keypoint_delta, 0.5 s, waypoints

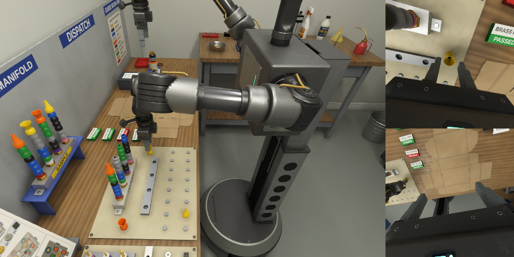R -215 331 1015, 0 100 0, -4 0 100, 110. L -181 668 673, 1 100 0, 1 0 100, 39. Base. Camera 726, 1 65 76, 100 -2 0

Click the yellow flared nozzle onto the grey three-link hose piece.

R500500500 L501544500499499501499499501 B500500500
